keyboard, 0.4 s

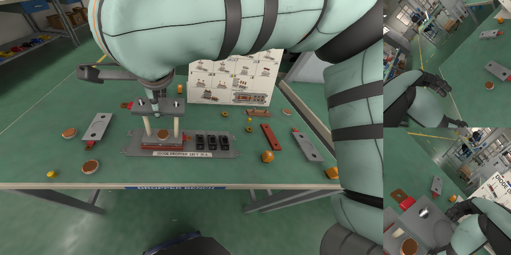R -64 220 259, -1 100 0, 0 0 100, 52, tips 11 6 105, 20 71 105, 5 71 105. L -449 74 108, 0 100 0, 9 0 -100, 53, tips 13 -7 104, 20 -72 105, 6 -72 105. Base. Camera 395, 7 76 65, 100 -9 0

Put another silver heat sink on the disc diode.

R> f27 x15
